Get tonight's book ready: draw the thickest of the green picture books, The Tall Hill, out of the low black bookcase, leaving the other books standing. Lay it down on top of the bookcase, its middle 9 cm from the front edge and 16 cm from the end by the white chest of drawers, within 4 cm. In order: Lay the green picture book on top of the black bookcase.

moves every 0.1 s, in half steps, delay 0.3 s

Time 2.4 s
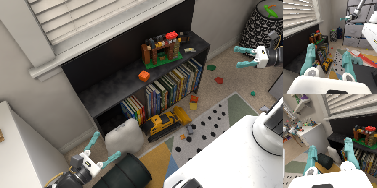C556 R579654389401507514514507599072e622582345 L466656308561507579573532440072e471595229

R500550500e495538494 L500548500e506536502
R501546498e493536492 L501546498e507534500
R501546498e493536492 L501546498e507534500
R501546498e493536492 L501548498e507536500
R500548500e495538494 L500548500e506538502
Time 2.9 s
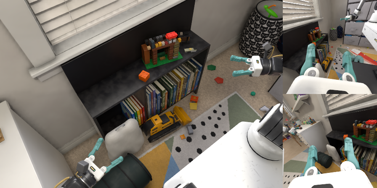C556 R579667389401507514514507599072e622595346 L466669308561507579573532440072e470607229

R500548500e495538494 L500548500e506538502
R500546500e493536492 L500544500e507534500
R500548500e495536494 L500548500e507536500
R501546498e493536492 L500546500e507536500
R501548498e495538494 L498548499e506536502
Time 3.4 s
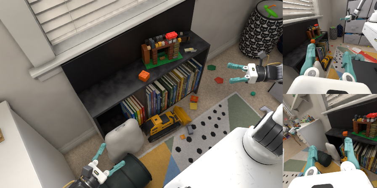C556 R579678389401507514514507599072e622606346 L466680308561507579573532440072e470618229

R501546498e493536492 L500546497e509534502
R500546500e493536492 L501546498e507536500
R500546500e493536492 L500546500e507536500
R500548500e493538492 L500548500e506536502
R502548501e495538494 L500550500e506538502
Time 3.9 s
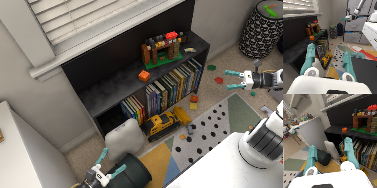C556 R579689389401507514514507599072e622617346 L466691308561507579573532440072e470629229

R502546501e495536494 L500548500e507536500
R500546500e495536494 L500546500e507536500
R501546498e493536492 L500544500e509534502
R501546498e493536492 L501544498e509534502
R501542498e492534491 L501542498e509532502
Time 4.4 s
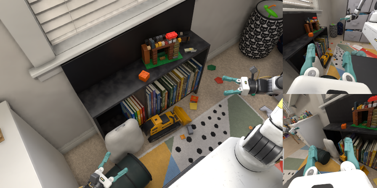C556 R579700389401507514514507599072e622628346 L466702308561507579573532440072e470641229

R500536500e490530487 L500536500e512528501
R500524500e490518487 L500526500e512518501
R500514500e490506490 Le509506502
hold
L498504499
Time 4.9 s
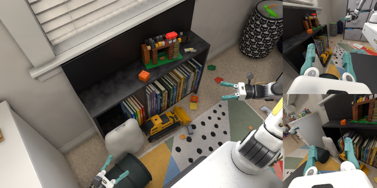C556 R579710389401507514514507599072e622638346 L466712308561507579573532440072e470651229

hold
hold
hold
R488518509500504497460
R474534521498510493460
R454556535494518488460
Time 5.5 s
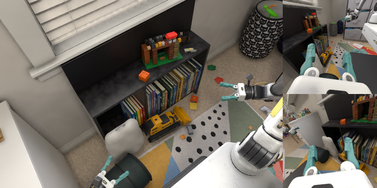C556 R579711389401507514514507599072e621640345 L466712308561507579573532440072e471652229

R441568546494524485500
R432580552492526481500
R428584554493528480474
R428584554493530480500
R431582553493530480500
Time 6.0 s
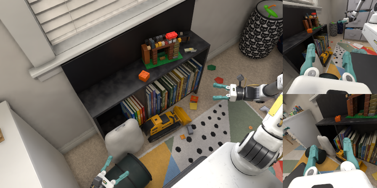C556 R571719395404513523524509597056e621643350 L466712308561507579573532440072e471652229

R437576548492526481500
R443570543490524483500e432516542
R445566541492524484500e375504544
R437572548493526482500e337506541
R432576554494528481500e343518528
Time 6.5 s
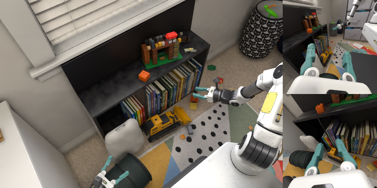C556 R554739408414529542546509588030e616653362 L466713308561507579573532440072e471652229

R431580556493530480500e359530515
R432580554493530480500e369536502
R435578554493530480500e371540489
R437574555494528481500e377546478
R443566557495524484500e396550475
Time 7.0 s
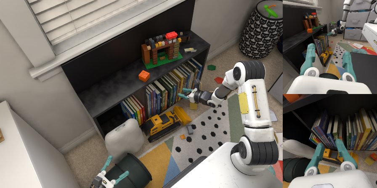C556 R538756420429544555564508576030e585660372 L466713308561507579573532440072e471652229

R452556554497518488500e419548475
R464542545497514490500e441540479
R476528532499510494500e459528482
R490514517e477510488
R498506506
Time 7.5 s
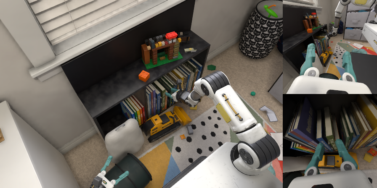C556 R524773433447556565578502562030e559674370 L466713308561507579573532440072e471652229

hold
hold
hold
hold
R502502501
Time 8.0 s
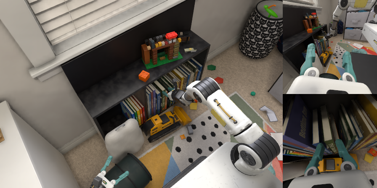C556 R521777438452557566581500559030e553680368 L466713308561507579573532440072e471652229

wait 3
R497508508
R492512514e492510497
R488516516e489514494
R488516516e489516494
R489516514e492514497
R490516517e489518494
R487516518e489520494
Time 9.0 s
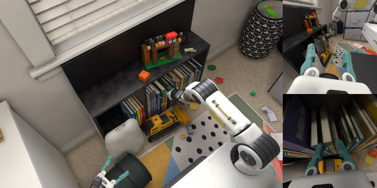C556 R520779440452557566581500559030e552683367 L466713308561507579573532440072e471652229

R484520521e494522495
R482520524
R482524524
R481524523
R483520520
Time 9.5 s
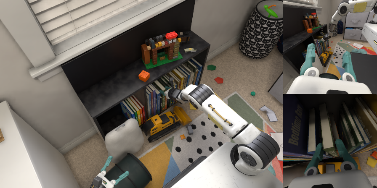C556 R516783444452557566581500559030e550690367 L466713308561507579573532440072e471652229

R490512513
hold
hold
R500502500
hold
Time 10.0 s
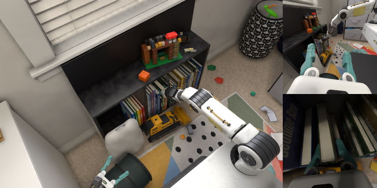C556 R512787449452557566581500559030e552699367 L466713308561507579573532440072e471652229

hold
R500502500500500500470
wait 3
R501500498
R506488492
R511472486
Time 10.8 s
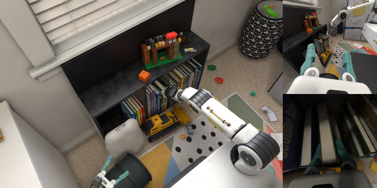C556 R512787449452557566581500559026e552699367 L466713308561507579573532440072e471652229

R513456480499500502500
R513448475
R515442476
R514436478
R510422483
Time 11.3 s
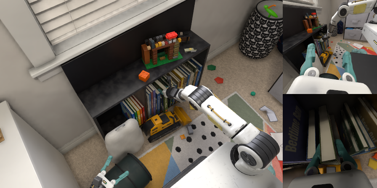C556 R514782446452558566581500559026e550692367 L466713308561507579573532440072e471652229

R513410482500500500500e510402483
R521404471497500498500e522388477
R532408457492500494500
R548424436484500488500
R560434420478500483500
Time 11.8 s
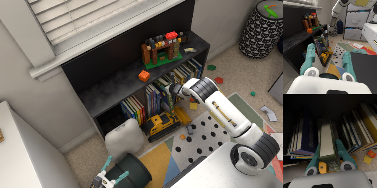C556 R518765440452559565581500559026e549674363 L466713308561507579573532440072e471652229

R565444409474500481500
R564450411473500480500
R556462422473500483500
R548470436476500485500
R542478444479498484500
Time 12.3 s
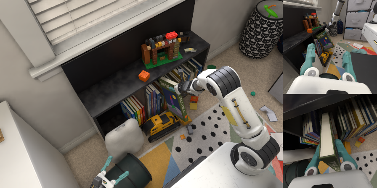C556 R531748423461574554581500558026e558648354 L466713308561507579573532440072e471652229

R537480450482498487500
R533478459487500488500
R521484471492500494500
hold
hold
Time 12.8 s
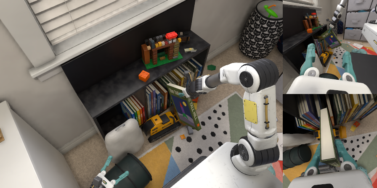C556 R542742408472588539581501558026e581635350 L466713308561507579573532440072e471652229

hold
hold
R493482492499504502500
R487460488498508506500
R478428483496514512500
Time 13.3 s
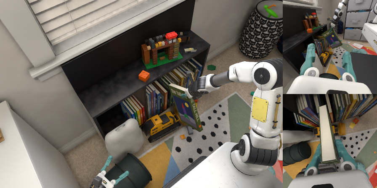C556 R544740406473589536581501559026e591635351 L466713308561507579573532440072e471652229

R472408481495518516500
R466392479494520518500
R461390479496520519500
R457390481496520519500
R452390481496522519500
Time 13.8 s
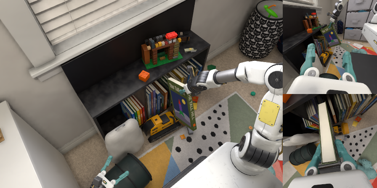C556 R539725403470588536586509550026e597631344 L466713308561507579573532440072e471652229

R444394481494522521500
R434398481494522521500
R424404481494522521500
R419412482494520521500
R421424486497518520500e455492474
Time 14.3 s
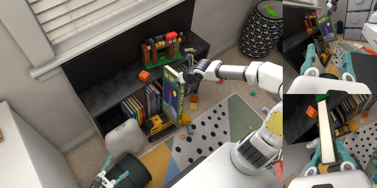C556 R528699398463585539591525533026e600625329 L466713308561507579573532440072e471652229

R426438490498516516500e444494471
R430446490499516514500e450498483
R428446489498514516500e475502514
R429448492498514516500e490506537
R420450493495514516500e485512556
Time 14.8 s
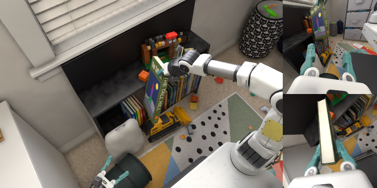C556 R510681394459581542591538516026e590623322 L466713308561507579573532440072e471652229

R404452491496516519500
R389456495496516519500
R383466500498512516500
R381478506499508512500e409548559
R381488509499504512500e393554533
